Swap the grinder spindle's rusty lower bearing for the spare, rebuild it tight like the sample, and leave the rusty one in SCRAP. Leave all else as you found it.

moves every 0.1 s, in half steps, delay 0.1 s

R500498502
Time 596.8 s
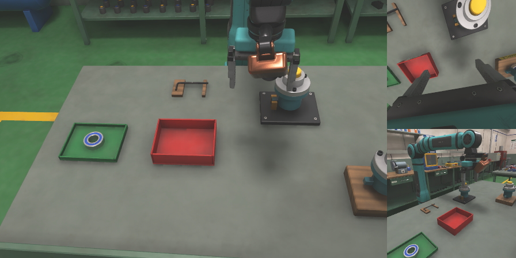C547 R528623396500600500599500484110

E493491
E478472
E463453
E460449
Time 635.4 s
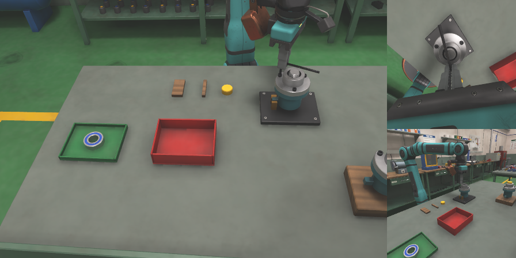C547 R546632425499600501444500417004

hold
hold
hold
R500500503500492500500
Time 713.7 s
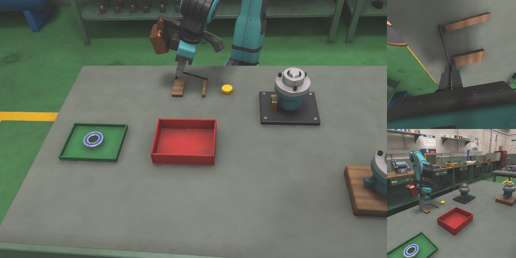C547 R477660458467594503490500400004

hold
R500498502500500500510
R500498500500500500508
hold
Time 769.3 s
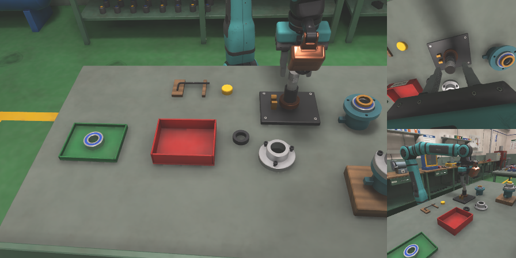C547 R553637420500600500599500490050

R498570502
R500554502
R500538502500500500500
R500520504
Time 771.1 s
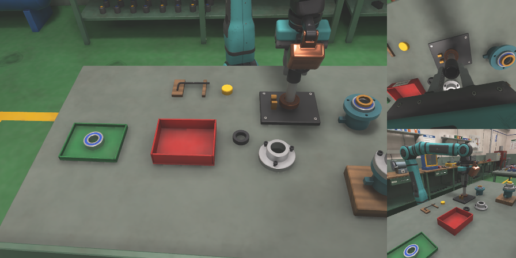C547 R552632420500600500599500489033

R468440503500512500500
R438474503500524500500
R410514503500534500500
R395542505500540500500
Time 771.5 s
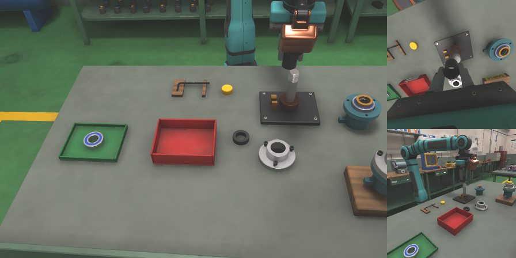C547 R546623420500600500598500481033

R389560506500542500500
R386566507501544502500
R386568507499544503500
R385568506499544503500
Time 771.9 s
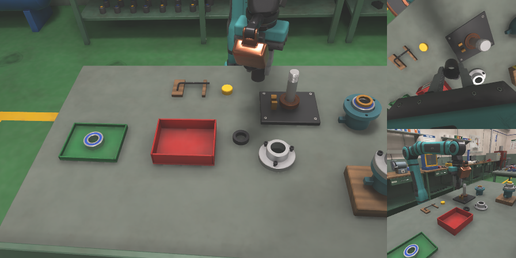C547 R528633421501600500591499458033

R385568507499544503500
R386570507501544502500
R388570506501544502500
R394570504500542503500
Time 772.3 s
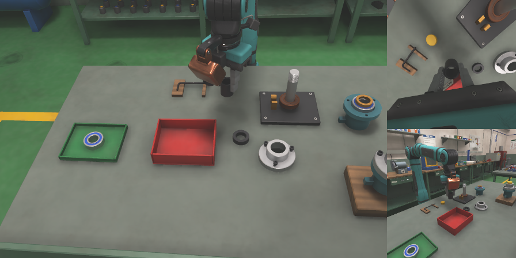C547 R506646421501600500575500433033

R416568505500532503500
R443564506499522501500
R472552504
R487536502
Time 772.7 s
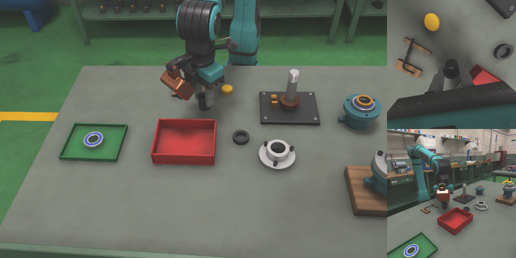C547 R495658422501600500564500423033

R496518502
hold
hold
R502500501500500500516
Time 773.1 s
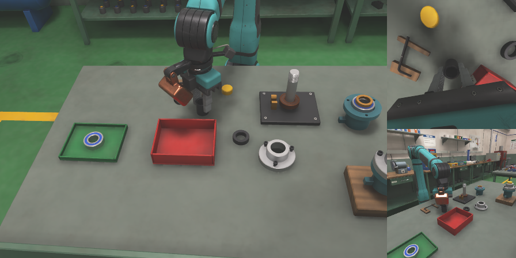C547 R494660422500600500563500423033

hold
hold
hold
R500494503
R500478503500506500500
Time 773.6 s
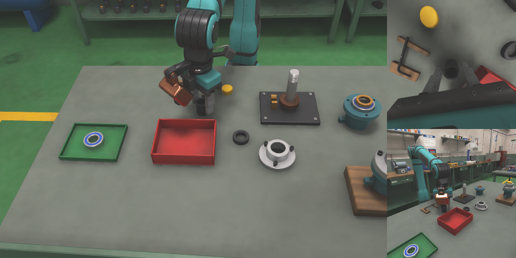C547 R494660422500600500563500423049

R503456503500514500500
R522434502504524495500
R544420501507532490505
R579426500511538481500
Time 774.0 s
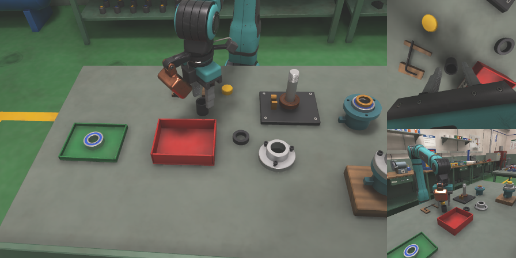C547 R496653422502600501556500417051

R607438499514542474503
R626450500514544467500
R635454500513544464503
R636454499511544461500
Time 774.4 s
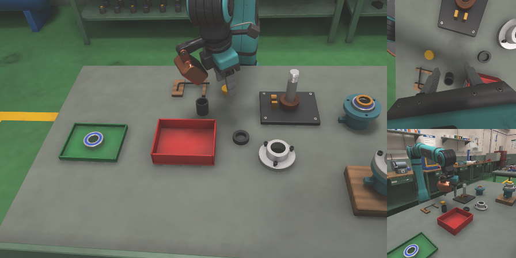C547 R516642422520598506531500405060

R637454498509544461504
R637456496506544460500
R635468495505542460500
R619506496502538464500
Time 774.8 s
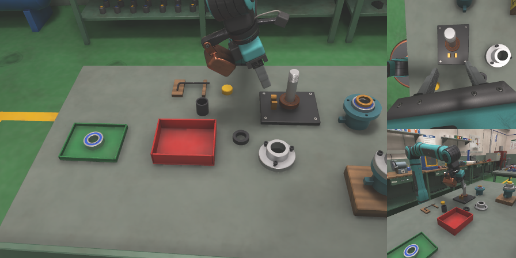C547 R536635421539592503509500400064

R596548496500530470500
R564584498498522480500
R538598499499512486500
R518594501500506494500
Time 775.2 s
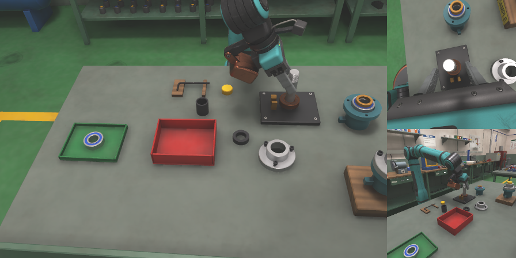C547 R552643420552585496492500400064

R508580501
R502558502
R500536502
R500518502
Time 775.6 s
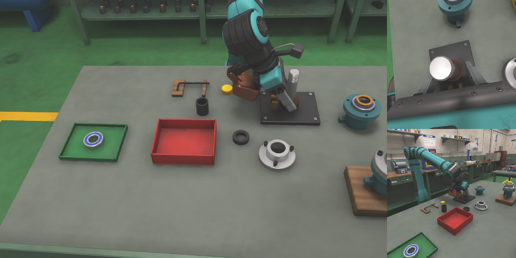C547 R553657420554584495491501400064

R500506502500502500460
R500502502500502500460
R500500502500500500460
R500498502500500500490
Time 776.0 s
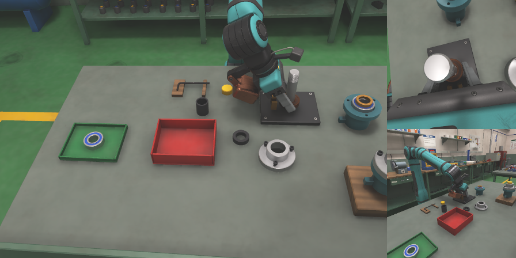C547 R553658420554584495490500400051

R500498502500500500490
R500498502500500500490
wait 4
R500478502
R500456502
R500430502
R500416502
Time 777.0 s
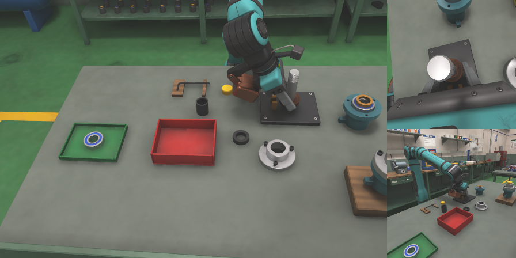C547 R553654420554584495490501400051

R500410502
R500406502
R500406502
R498406500
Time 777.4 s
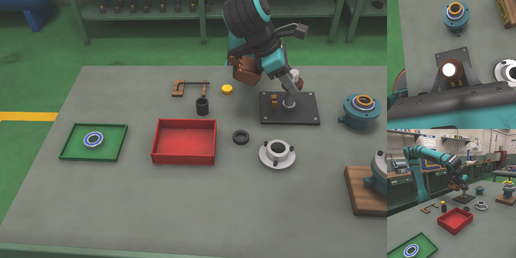C547 R553639420554584495490501400051

R494408499500496500500
R483414496500488502500
R452448486499468510500
R418488474497446518500
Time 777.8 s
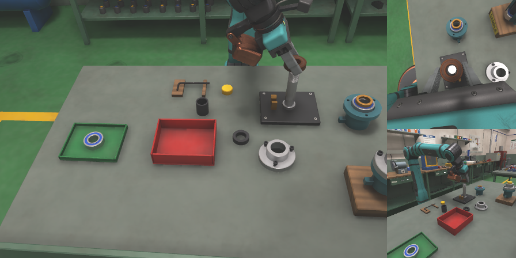C547 R552626420553584496492500400051

R391524464497430526500
R376540457495422528500
R373546457491420529500
R371548455488418528500
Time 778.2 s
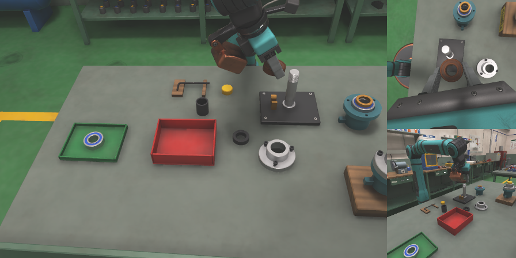C547 R537627414541590511527499404051

R373548452485418526500
R372548449482418524500
R373546447476418522500
R374546448474418519500
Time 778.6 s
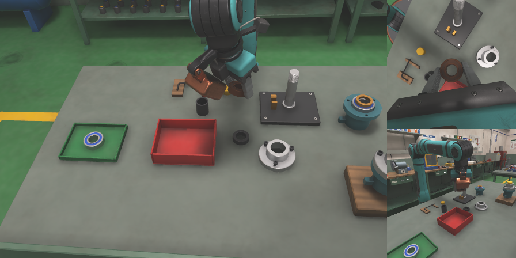C547 R515635406520596518568500427051

R377546447473420518500
R382544449474424515500
R401538456476434510500
R423530465481448507500
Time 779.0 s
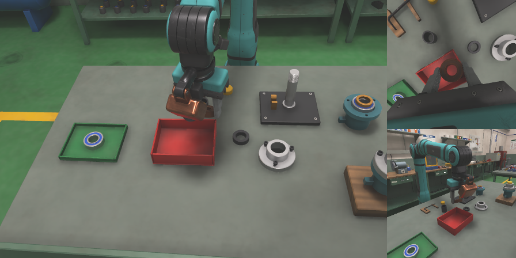C547 R495643397504599509594499465051

R451522478486466504500
R471518487492480501500
hold
R496504498498496500500
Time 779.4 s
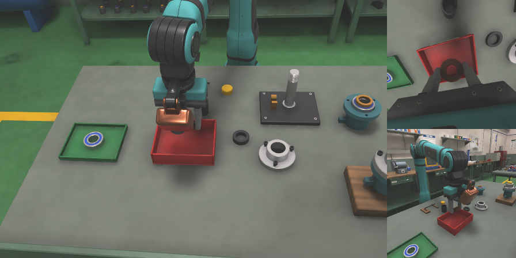C547 R484648391501600501599500489051

hold
hold
R500518502500500502508
R500540502
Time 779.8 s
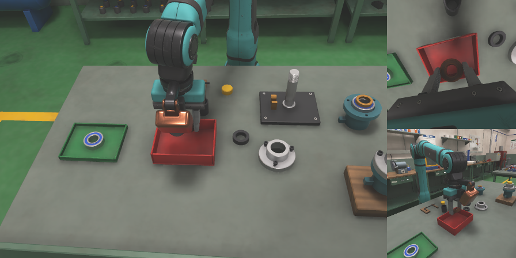C547 R483648391500600500600500490051

R502558502
R502562502
R502552502
R500536502
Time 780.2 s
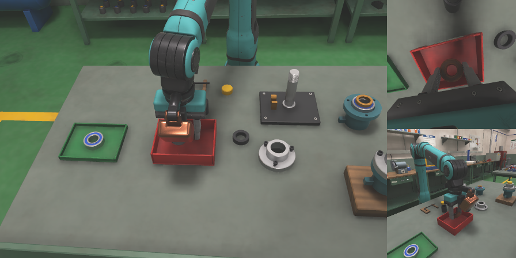C547 R483657391500600501600500490051

R500524502
R500516502498500500500
R500512502
hold
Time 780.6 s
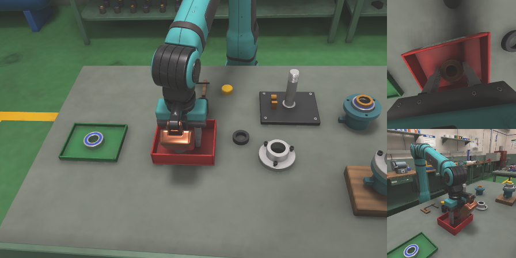C547 R483662391500600500600500490052

hold
hold
R502498502500500500514
hold
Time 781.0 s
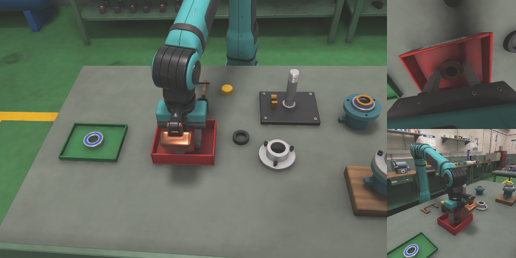C547 R483663391500600500600500490052

hold
hold
R500494502
R498478502
R492456503502500500500
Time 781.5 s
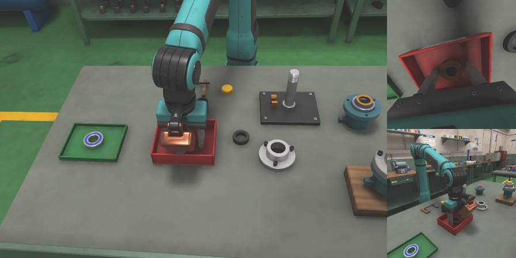C547 R483663391500600500600500490066

R470436505508500499500
R442430508516500498500
R411446511526500497500
R387468513532500497500
